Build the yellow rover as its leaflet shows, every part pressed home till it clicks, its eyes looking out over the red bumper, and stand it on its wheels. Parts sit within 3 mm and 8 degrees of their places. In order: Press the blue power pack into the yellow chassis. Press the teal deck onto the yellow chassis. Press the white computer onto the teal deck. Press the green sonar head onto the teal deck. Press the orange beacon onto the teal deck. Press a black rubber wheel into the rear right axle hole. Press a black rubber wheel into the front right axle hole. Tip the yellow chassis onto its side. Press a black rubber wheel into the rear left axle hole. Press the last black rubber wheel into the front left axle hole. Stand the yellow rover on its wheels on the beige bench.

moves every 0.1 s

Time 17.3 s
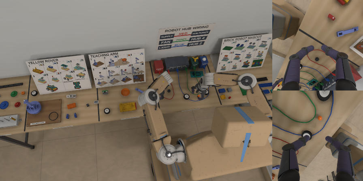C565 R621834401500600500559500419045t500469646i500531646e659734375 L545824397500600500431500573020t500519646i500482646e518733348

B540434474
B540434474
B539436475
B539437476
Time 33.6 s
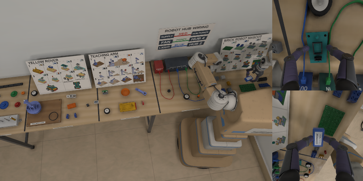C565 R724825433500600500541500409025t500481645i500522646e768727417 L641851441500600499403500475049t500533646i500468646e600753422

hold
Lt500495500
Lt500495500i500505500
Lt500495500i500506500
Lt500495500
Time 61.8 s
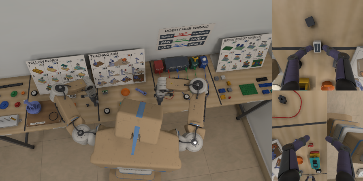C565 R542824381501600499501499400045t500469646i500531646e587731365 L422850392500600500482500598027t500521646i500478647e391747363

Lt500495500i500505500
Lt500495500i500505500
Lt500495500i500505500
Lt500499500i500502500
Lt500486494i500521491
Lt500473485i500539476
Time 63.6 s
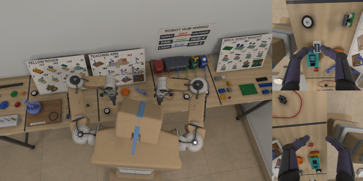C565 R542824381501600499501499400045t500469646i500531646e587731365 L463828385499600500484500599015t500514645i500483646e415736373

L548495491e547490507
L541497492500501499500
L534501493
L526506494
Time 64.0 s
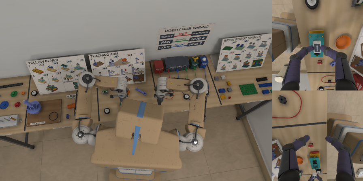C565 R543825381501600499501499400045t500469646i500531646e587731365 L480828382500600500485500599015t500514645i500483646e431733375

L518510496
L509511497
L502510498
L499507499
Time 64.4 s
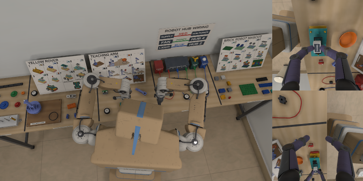C565 R543825381501600499501499400045t500469646i500531646e587731365 L483833381500600500485500599015t500514645i500483646e436737376

L499505499
hold
L500501499
hold
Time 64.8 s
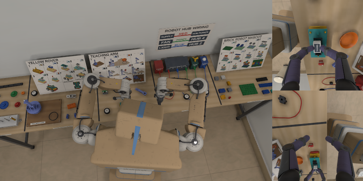C565 R543824381501600499501499400045t500469646i500531646e587731365 L483834381500600500485500599015t500514645i500483646e436738376

hold
hold
hold
L499498499
L498498499
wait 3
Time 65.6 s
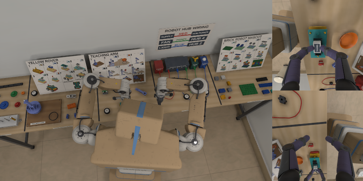C565 R542824381501600499501499400045t500469646i500531646e587731365 L483834381500600500485500599015t500514645i500483646e436738376

L499500499499501500500
L499501501498502500500
L499503501498501500500
L499505500
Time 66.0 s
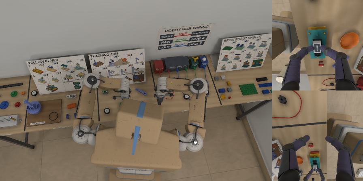C565 R543825381501600499501499400045t500469646i500531646e587731365 L482836382500600498487502599015t500514645i500483646e436739376

L499507499
L499508499
L499509499
L498510498
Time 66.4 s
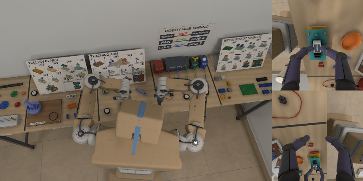C565 R543824381501600500501499400045t500469646i500531646e587731365 L483838382500600498487502599014t500514644i500483646e437741376

L498509498
hold
L498508498
L498507498
hold
hold
hold
L498508498
L498509498
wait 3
L498510498
hold
L498509498
hold
hold
L498504498
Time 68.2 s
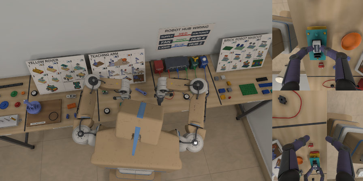C565 R543825381501600499501499400045t500469646i500531646e587731365 L483838382500600498487502599014t500514644i500483645e437741376

L498500498
hold
L498501498
hold
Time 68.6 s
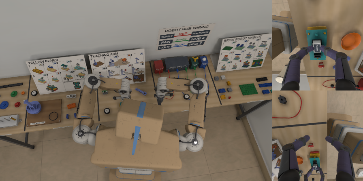C565 R543825381501600499501499400045t500469646i500531646e587731365 L483837382500600497487503599014t500514644i500483645e437741376

hold
L498498498
L497495498
L498494499
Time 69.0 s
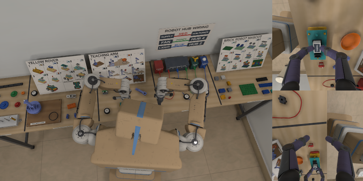C565 R543824381501600499501499400045t500469646i500531646e587731365 L482837382500600498487502599015t500514644i500483646e436740376

L499494499499500499500
hold
hold
hold
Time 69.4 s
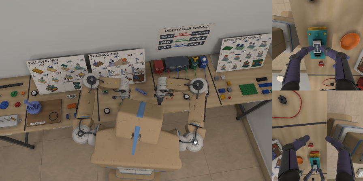C565 R542824381501600499501499400045t500469646i500531646e587731365 L482835382501600497487503599015t500514644i500483646e435740376

L501496499501500499500
L501493499501500497500
L501492499
L500494499
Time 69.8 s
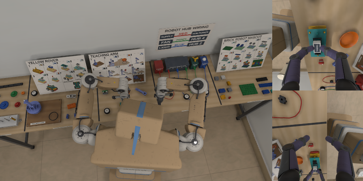C565 R542824381501600499501499400045t500469646i500531646e587731365 L483833382503600497487503599015t500514644i500483646e433739376

L500496499
L500497498
hold
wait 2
L499500499
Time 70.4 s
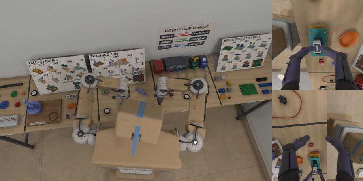C565 R542824381501600499501499400045t500469646i500531646e587731365 L483833382503600497487503599015t500514644i500483646e433738376

L499501499500500499500
L500505499
L500510499
L500512499
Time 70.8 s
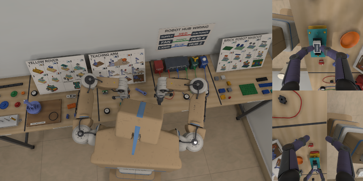C565 R542824381501600499501499400045t500469646i500531646e587731365 L483835382504600497487503599015t500514644i500483646e433740376

L500511499
L500509499
L500509499
L499510499
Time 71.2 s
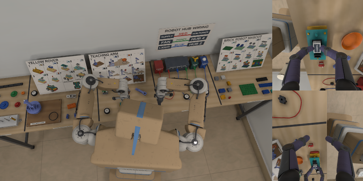C565 R542824381501600500501500400045t500469646i500531646e587731365 L483838382504600497487503599014t500514644i500483645e434742376

L499510498
hold
L499509498
hold
L499508498
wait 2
L499504498
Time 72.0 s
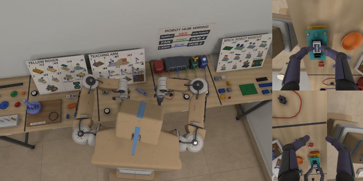C565 R542825381501600499501499400045t500469646i500531646e587731365 L483838382504600497487503599014t500514644i500483645e433742376

L499500498
L500499498
hold
hold
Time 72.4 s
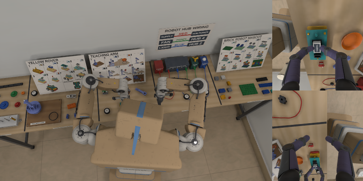C565 R542824381501600499501499400045t500469646i500531646e587731365 L483838382504600497487503599015t500514644i500483646e433742376

Lt500482492i500528487
L500499498t500499500i500501500
L500497499t500502500i500498500
L500495499t500504500i500496500
L500488498t500511500i500491500
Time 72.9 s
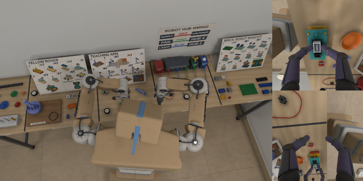C565 R542824381501600499501499400045t500469646i500531646e587731365 L483837382504600497487503599021t500517645i500480646e433742376

L498481499501502500500t500521501i500481500
L488478506501512500500t500517501i500485500
L477479514501523500500
L464487523502536501500i500497500
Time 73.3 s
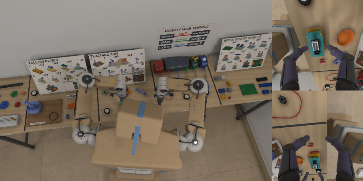C565 R543824381501600499501499400045t500469646i500531646e587731365 L478830385504600498503502600055t500536646i500464646e429736375

L456497529503545501500
L452503532503548501500e477489495
L453504530502547501500
L456504528503544501500e485500497
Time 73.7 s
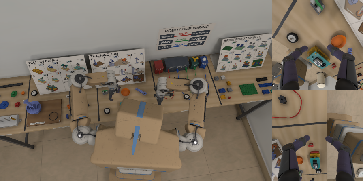C565 R542824381501600499501499400045t500469646i500531646e587731365 L460830398502600499563499578056t500536646i500464646e419731373

L462505524503540501500e486506498
L466505521502536502500e488510499
L471505519502530502500e492514500
L477504515501524501500e493512500
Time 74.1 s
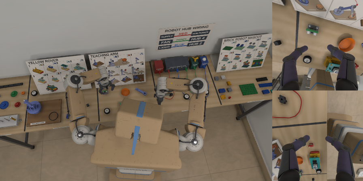C565 R542824381501600499501499400045t500469646i500531646e587731365 L447832406501600500591499542056t500536646i500464646e413734372

L481503512501520501500e496507500
L487502507501515501500e501505501
L491501504501510501500e502505501
L496500502501505501500e501504501
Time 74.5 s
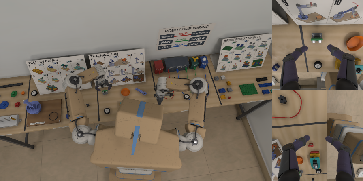C565 R542824381501600499501499400045t500469646i500531646e587730365 L439834412500600501599500516056t500536646i500464646e411736372

hold
hold
L501498499500500500500
hold
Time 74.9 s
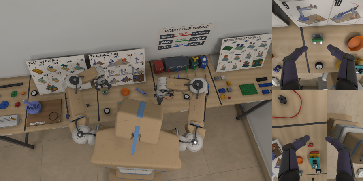C565 R542824381501600499501499400045t500469646i500531646e587731365 L439834412500600502599500514056t500536646i500464646e411736372

hold
L500499498
hold
L500504498
L501513498
L501520498
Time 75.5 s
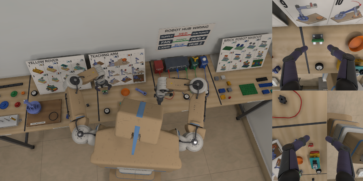C565 R542824381501600499501499400045t500469646i500531646e587731365 L439837412500600501599500514056t500536646i500464646e412738373

L500522498
L500519498
L500514498e502517501
L501508499e502514501
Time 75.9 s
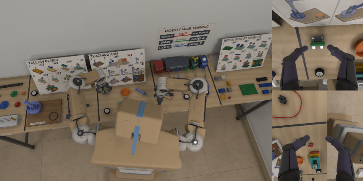C565 R542824381501600499501499400045t500469646i500531646e587731365 L439845412500600501599500514056t500536646i500464646e413744373

L500504499
hold
L500499498500500500500
hold
hold
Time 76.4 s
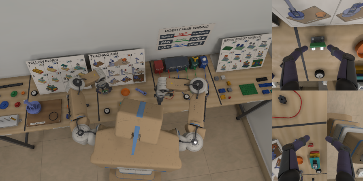C565 R542824381501600499501499400045t500469646i500531646e587731365 L439847412500600501599500514056t500536646i500464646e413746373

hold
hold
L501498499
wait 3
Lt500495500i500505500
hold
Lt500495500i500505500
Lt500495500i500505500
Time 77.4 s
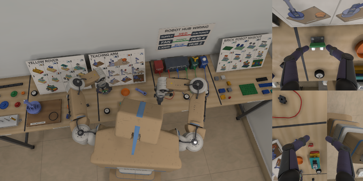C565 R542824381501600499501499400045t500469646i500531646e587731365 L439847412500600501599500514049t500532646i500467646e413746373

Lt500495500i500505500
Lt500495500i500505500
Lt500495500i500505500
Lt500499500i500505500
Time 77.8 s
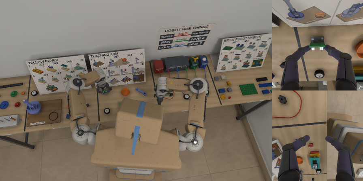C565 R542824381501600499501499400045t500469646i500531646e587731365 L439847412500600501599500514038t500527646i500472647e413746373

Lt500493498i500511497
Lt500478491i500531487
Lt500465483i500547473
Lt500463481i500549470
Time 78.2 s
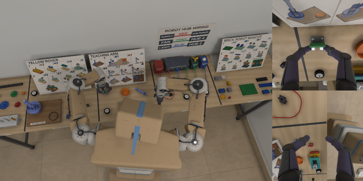C565 R542824381501600499501499400045t500469646i500531646e587731365 L439847412500600501599500514034t500525645i500475646e413746373

L501493498t500465483i500547472
L501483498t500472488i500541480
L505473496500496500500t500478492i500533486
L513468492500490500500t500484495i500526491
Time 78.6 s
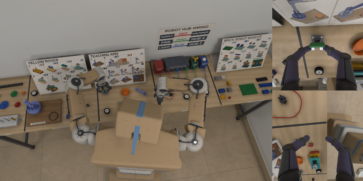C565 R542824381501600499501499400045t500469646i500531646e587731365 L439841412500600502599500516033t500524645i500474646e411742373

L526470485499479500500t500481494i500528490
L542478478499467501500t500477491i500533486
L553484473499459501500t500473489i500538482
L557487470500455501500t500470486i500543478e537492507
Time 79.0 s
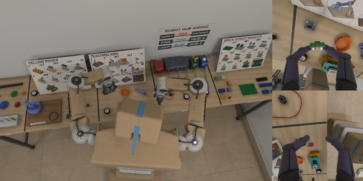C565 R542824381501600499501499400045t500469646i500531646e587731365 L454832404499600501584501555034t500525645i500474646e416739374

L556488470500455501500t500467484i500547474e543486505
L554488471500456501500t500464481i500550469e546487503
L551490472500458501500e544492501
L547491475500461501500e544491498
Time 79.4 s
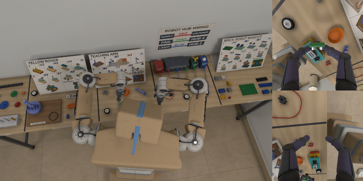C565 R542824381501600499501499400045t500469646i500531646e587731365 L476827392497600501537501593000t500509640i500494639e434734375

L541493478500466501500t500477488i500532479e540494496
L535494481500471500500t500478489i500529483e533496495
L527498484501477500500t500509507i500489509
L514501491t500507506i500492508
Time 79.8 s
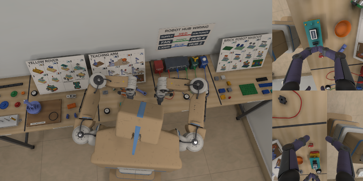C565 R543824381501600499501499400045t500469646i500531646e587731365 L491826385495600500496500600000t500507642i500496641e448732373

L504500497500496500500t500503504i500494506
Lt500498502i500499503
L498499499t500495501i500503501
L499499499t500495500i500505500
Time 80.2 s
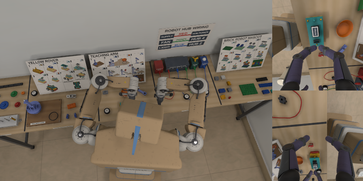C565 R543825381501600499501499400045t500469646i500531646e587731365 L493826384495600499492500600002t500510646i500491647e449733373

Lt500496498i500505498
Lt500482491i500525486
Lt500471481i500540469
Lt500474484i500536474
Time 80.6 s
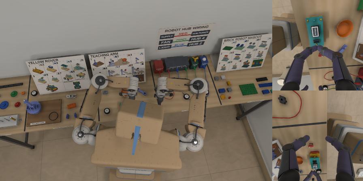C565 R543825381501600499501499400045t500469646i500531646e587731365 L493826384495600499493500600000t500505645i500495646e449733373

Lt500482489i500528482
Lt500489493i500519489
Lt500496497i500510495
L498498500502498500500t500499498i500505497
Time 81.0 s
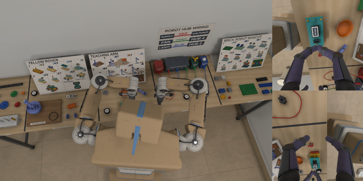C565 R543825381501600499501499400045t500469646i500531646e587731365 L493826384495600499493500600000t500506645i500495645e449733373

L493498505505493500500t500511501i500491501
L488498511508486499500t500526501i500473502
L482499517512480498500t500533501i500465502
L477500521515475496500t500524500i500472501
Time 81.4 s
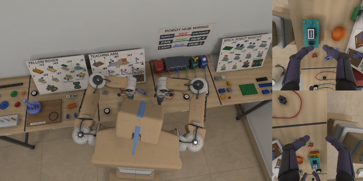C565 R543825381501600499501499400045t500469646i500531646e587731365 L489826389496599509475490596037t500529646i500475648e444733374

L472502526518470494500i500485499
L470504529520467491500t500502500i500495499
L469506530521467489500
L469509529521467486500i500501500
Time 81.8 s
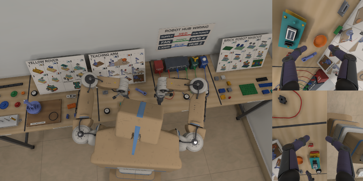C565 R542824381501600499501499400045t500469646i500531646e587731365 L477828401498594534435473571062t500540646i500461647e433736375

L470510529521468484500t500499500i500501500e474517501
L472511527519472484500
L475511525518475484500
L478511522516479485500t500499500i500501500
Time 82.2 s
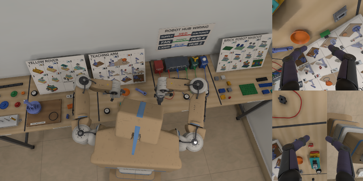C565 R542824381501600499501499400045t500469646i500531646e587731365 L467832413499584554409476535061t500539646i500462647e422744375

L481511519514483485500
L484510516512486487500
L486508512509489489500
L489506509507491491500
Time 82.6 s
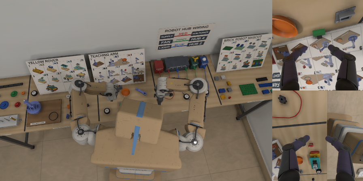C565 R542824381501600499501499400045t500469646i500531646e587731365 L458837422499572569400493506059t500538646i500462647e413752373

L493504506506494493500
L496502504504496496500
L499501501502499498500
hold
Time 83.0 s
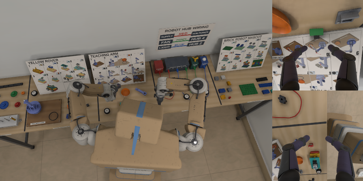C565 R542824381501600499501499400045t500469646i500531646e587731365 L456839424499568573400499499059t500538646i500462647e411754372

hold
hold
L500508499
L501517499501499500500e507509502
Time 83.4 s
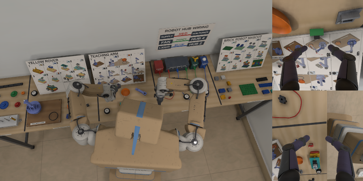C565 R542824381501600499501499400045t500469646i500531646e587731365 L456840424500568573400500500059t500538646i500462647e411755372

L501522498
L502520498
L501516498e502513498
L500511498e499512497
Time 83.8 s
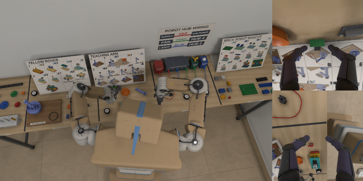C565 R542824381501600499501499400045t500469646i500531646e587731365 L456849424499567574400500499059t500538646i500462647e413760372

L500506499
hold
L501499499
hold
